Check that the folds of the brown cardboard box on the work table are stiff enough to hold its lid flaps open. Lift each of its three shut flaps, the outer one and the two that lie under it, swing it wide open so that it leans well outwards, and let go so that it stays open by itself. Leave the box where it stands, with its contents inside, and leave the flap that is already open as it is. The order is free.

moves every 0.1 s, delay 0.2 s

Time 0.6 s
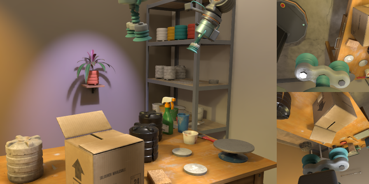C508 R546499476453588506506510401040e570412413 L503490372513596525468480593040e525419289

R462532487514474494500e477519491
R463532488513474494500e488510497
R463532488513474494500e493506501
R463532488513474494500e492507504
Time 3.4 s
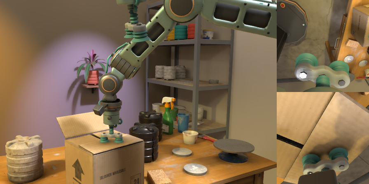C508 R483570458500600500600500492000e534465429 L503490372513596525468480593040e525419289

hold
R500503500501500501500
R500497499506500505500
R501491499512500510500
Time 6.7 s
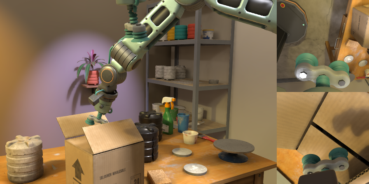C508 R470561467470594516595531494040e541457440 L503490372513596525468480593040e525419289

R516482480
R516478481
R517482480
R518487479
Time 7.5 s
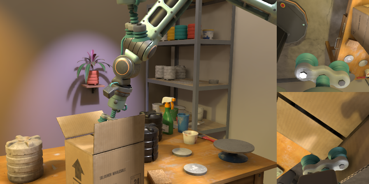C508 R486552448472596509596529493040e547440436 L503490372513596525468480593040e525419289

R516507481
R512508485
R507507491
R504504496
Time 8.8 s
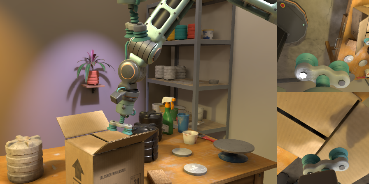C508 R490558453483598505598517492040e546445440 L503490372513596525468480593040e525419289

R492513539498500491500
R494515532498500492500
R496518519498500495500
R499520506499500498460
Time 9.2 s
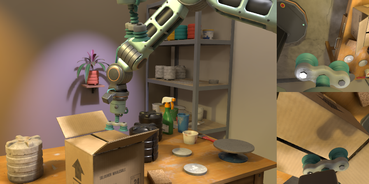C508 R486563471497600501600503492040e543460447 L503490372513596525468480593040e525419289

R500518500
R500514498
R500507499
hold
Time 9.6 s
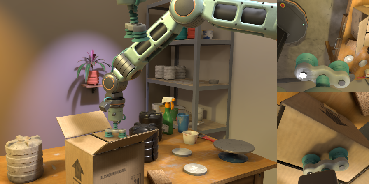C508 R485571474500600499600500492000e541467448 L503490372513596525468480593040e525419289

hold
hold
hold
R501496500495500506500
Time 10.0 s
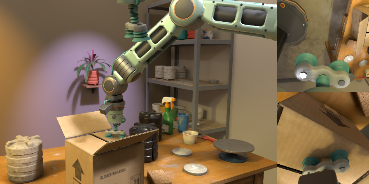C508 R485572474500600500600500492000e541468448 L503490371513596525468480593040e525419289

R501490501490500513500
R502488501488500516500
R503488502487500515500
R504488503488500514500
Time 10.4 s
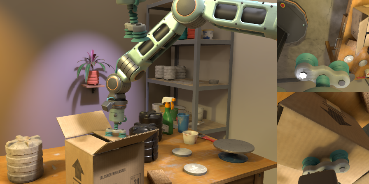C508 R485570474488599490599511491000e548464458 L503490371513596525468480593040e525419289

R504488503488500514500
R505488504488500514500
R506489504488500514500e525506526
R507489505488500514500e525509524
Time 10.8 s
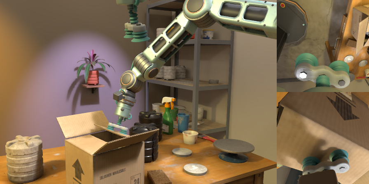C508 R486566475466590472594531487000e559464471 L503490371513596525468480593040e525419289

R507490505488500513500
R506492504492500510500
R505494503495500505530
R504496502498500502500
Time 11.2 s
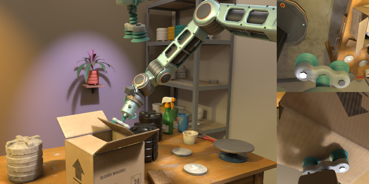C508 R487563476449574457586548480000e569470481 L503490372513596525468480593040e525419289

hold
hold
hold
R500500500500500500500
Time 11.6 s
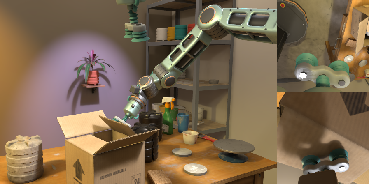C508 R489562477446571454584550478040e571470482 L503490372513596525468480593040e525419289

hold
L500500500
hold
hold
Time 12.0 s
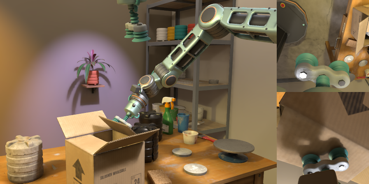C508 R489562477446571455584550478040e571470482 L503490372513596525468480593040e525419289

hold
hold
R494485497506501497500
R488471493512502493500
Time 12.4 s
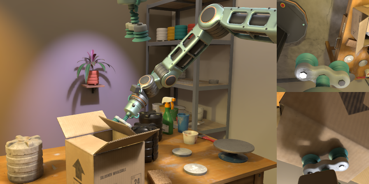C508 R489562477446571455584550478040e571470482 L503490372513596525468480593040e525419289

R482466487515502492500 L500499498
R477470484515503492500
R473481482515503492500
R473495483515503492500
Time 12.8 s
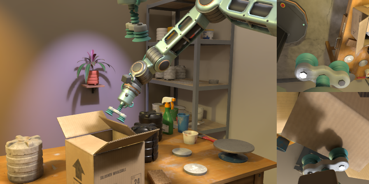C508 R481549472452583471588545485040e563454470 L503490371513596525468480593040e525419289

R476511487515502492500
R480524491515502493500
R489533496514503493500
R498534502514503493500
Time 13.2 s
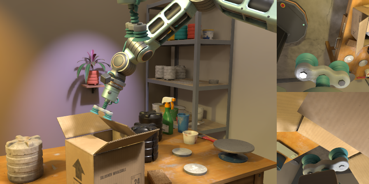C508 R471553467462592492592537490040e550453454 L503490372513596525468480593040e525419289

R507526509515503492500
R514514515514502493500
R518495517509501496500
R519481516
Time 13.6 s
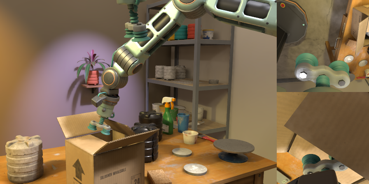C508 R473564470472595513596529494040e542459445 L503490372513596525468480593040e525419289

R520477517 L501500500
R522482518
R521487518
R520491517
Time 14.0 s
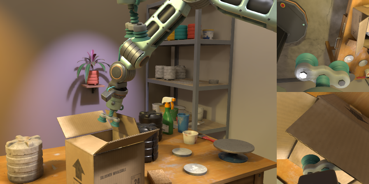C508 R482556477473595516596528494040e547450448 L503490371513596525468480593040e525419289

R521496517
R521499517
R521504518
R519507517
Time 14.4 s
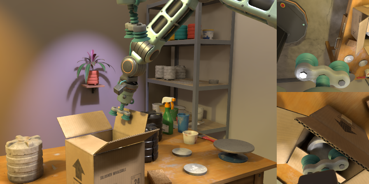C508 R490554485473595515596528494040e553446453 L503490371513596525468480593040e525419289

R515508513
R509506508
R505504503
hold
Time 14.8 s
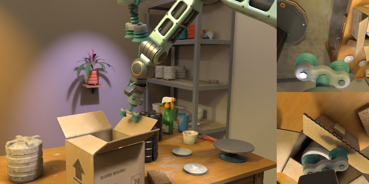C508 R497557490473595515596528494040e555446457 L503490372513596525468480593040e525419289

hold
hold
R493500488498500497500
R486502475497500494500
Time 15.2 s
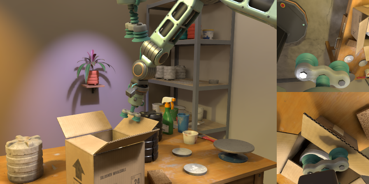C508 R497557490473595515596528494040e556447457 L503490371513596525468480593040e525419289

R480503465496500493500
R477504459496500492500
R476504455496500492500
R476506454496500493500
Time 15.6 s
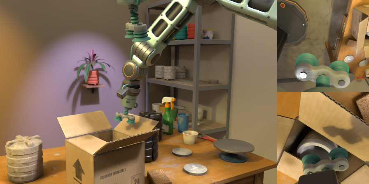C508 R490558477483598510598518493040e549449450 L503490372513596525468480593040e525419289

R476507455495500493500
R477509457495500493500
R480512463496500493500
R484514470496500494500
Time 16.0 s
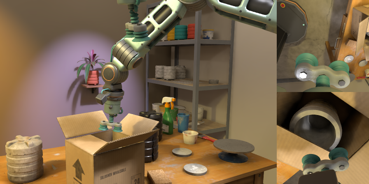C508 R480561458494600504599506492040e541456440 L503490372513596525468480593040e525419289

R491517483497500496500
R497520495499500499460
R500518501
R500513501
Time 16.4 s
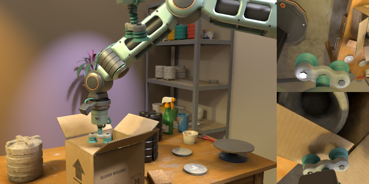C508 R475569449501600500600499492040e536466436 L503490371513596525468480593040e525419289

R501507500
hold
hold
hold
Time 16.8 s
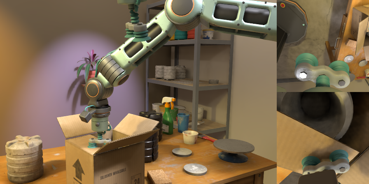C508 R475572450500600500600500492000e536469436 L503490371513596525468480593040e525419289

hold
hold
R500496500505500494500
R500490500511500487500
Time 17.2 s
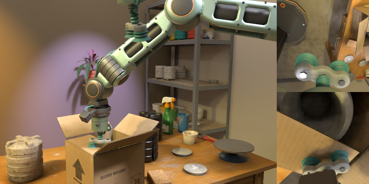C508 R475572450500600500600500492000e536469436 L503490371513596525468480593040e525419289

R499488499513500485500
R498488498513500486500
R497488498513500486500
R496489497512500487500
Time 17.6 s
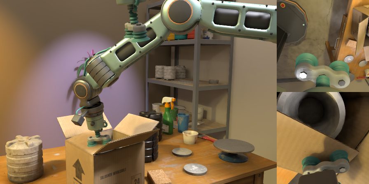C508 R475568450521596517598481490000e531475422 L503490371513596525468480593040e525419289

R497491497509500491500
R497493498505499495530
R498495498503499498500
hold
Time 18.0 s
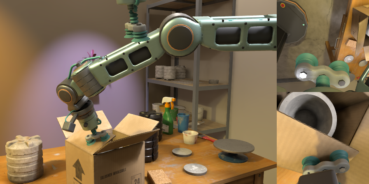C508 R474566449536589529593467486000e529488414 L503490372513596525468480593040e525419289

hold
R500499501500500500500
hold
hold
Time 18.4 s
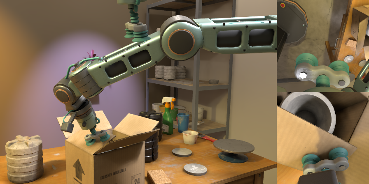C508 R474564448536588530593467487040e529488413 L503490371513596525468480593040e525419289

R500500500
hold
hold
R500500500
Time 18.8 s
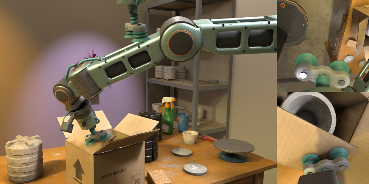C508 R474565448536588530593466486040e529489413 L503490372513596525468480593040e525419289

hold
R502498502499500501500
R510486510496500504500
R520473518494501508500
R530472523492500510500
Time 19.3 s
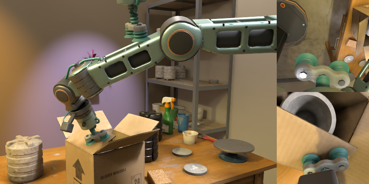C508 R474564449535589529594467487040e530482415 L503490372513596525468480593040e525419289

R535482525491500510500e521436534
R531500522491500510500
R524517517491501510500
R512530508491500510500
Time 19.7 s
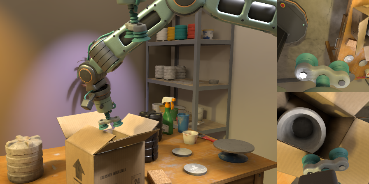C508 R487555459522596519597480490040e537456428 L503490371513596525468480593040e525418289

R501534499491500510500
R488528489491500509500
R479515481492500510500
R478496481497500512500
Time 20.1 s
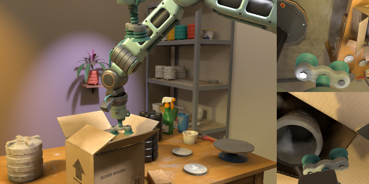C508 R490567461507600506599493491040e540459440 L503490372513596525468480593040e525418289

R481479485502500515500
R481474485504500516500
R478478482504500515500
R476484482504500515500
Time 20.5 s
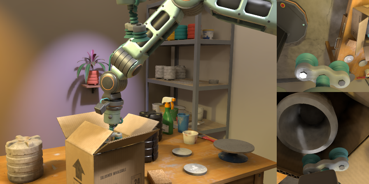C508 R481564454488599503599512492040e542453439 L503490372513596525468480593040e525418289

R476489483503500514500
R476493482502500509500
R476498480
R475504479
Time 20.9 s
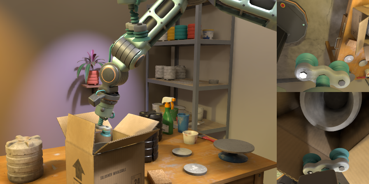C508 R471557446468594508594532493040e541451435 L503490372513596525468480593040e525418289

R476508479
R482509484
R490508491
R496504497
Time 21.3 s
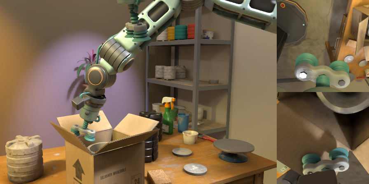C508 R461559437467594509594533493040e536458428 L503490371513596525468480593040e525418289

R500501499
hold
hold
R509488501
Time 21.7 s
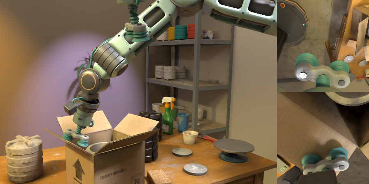C508 R459561436467594509594533493040e536460428 L503490372513596525468480593040e525418289

R518475502
R526465502
R530460501
R531458502e527455501
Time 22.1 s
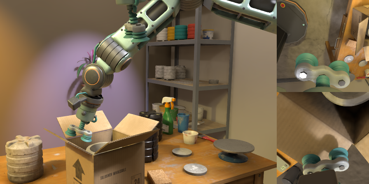C508 R464554436467594509594534493040e540449429 L503490372513596525468480593040e525418289

R530460501
R527464501
R522471501
R513483501
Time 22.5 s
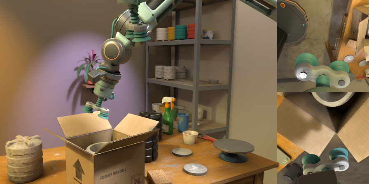C508 R477537437466594509594534493040e552431430 L503490371513596525468480593040e525419289

hold
hold
hold
R500500500
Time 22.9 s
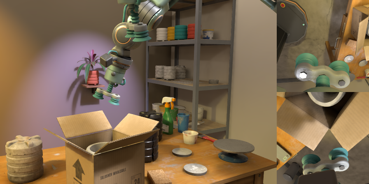C508 R482531437467594509594534493040e556427430 L503490372513596525468480593040e525419289

hold
hold
hold
hold
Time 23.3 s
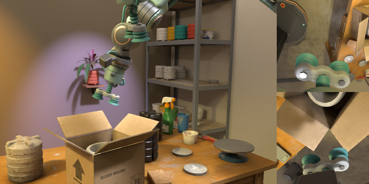C508 R481531437467594509594534493040e556427430 L503490372513596525468480593040e525419289

hold
hold
hold
hold
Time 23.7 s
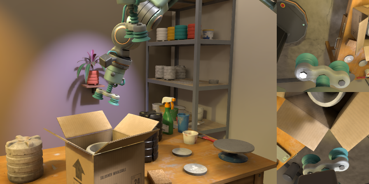C508 R481531437467594509594534493040e556427430 L503490372513596525468480593040e525419289

hold
hold
hold
hold
